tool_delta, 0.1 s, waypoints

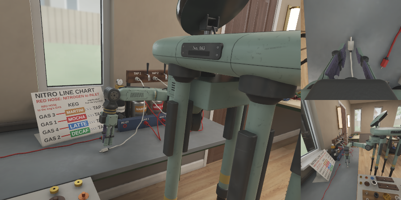R -205 469 921, -10 99 -10, -67 0 74, 29. Base. Camera 1271, 1 25 97, 100 -5 0

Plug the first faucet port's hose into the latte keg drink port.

R496500517500500500500 B500501500
